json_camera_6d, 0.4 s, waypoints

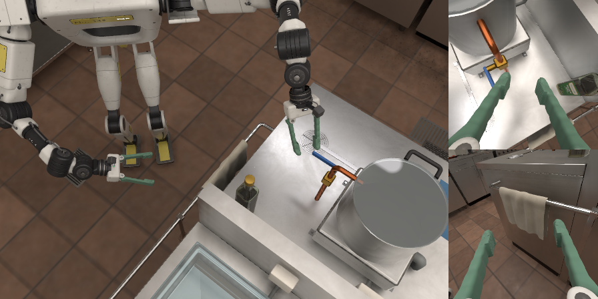R -290 75 1682, 93 4 36, 14 87 -47, 105. L 257 -8 1344, 20 85 49, -96 28 -10, 46. Camera 2390, 2 -47 -88
{"right": {"position": [-0.290, 0.075, 1.682], "rotation": [0.331, -0.485, -0.809, 0.139, 0.873, -0.467], "gripper": 0.105}, "left": {"position": [0.257, -0.008, 1.344], "rotation": [0.223, 0.446, -0.867, -0.955, 0.278, -0.102], "gripper": 0.046}}

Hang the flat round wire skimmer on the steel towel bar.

{"right": {"position": [-0.290, 0.075, 1.681], "rotation": [0.330, -0.486, -0.810, 0.139, 0.873, -0.467], "gripper": 0.105}, "left": {"position": [0.371, -0.030, 1.392], "rotation": [0.303, 0.262, -0.917, -0.899, 0.399, -0.183], "gripper": 0.038}}
